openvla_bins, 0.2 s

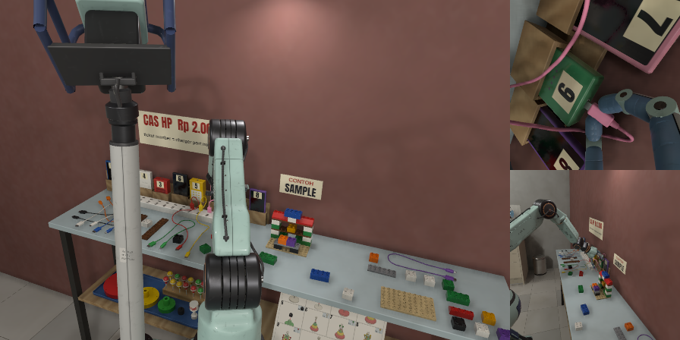R -74 95 1544, 21 24 95, 27 -95 17, 67, tips 0 -99 137, 13 5 137, -11 5 136. Base. Camera 829, 4 -92 -39

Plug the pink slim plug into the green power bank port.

128 130 128 128 128 128 93 128 128 128 128 128 128 128 128 128 128 128 128
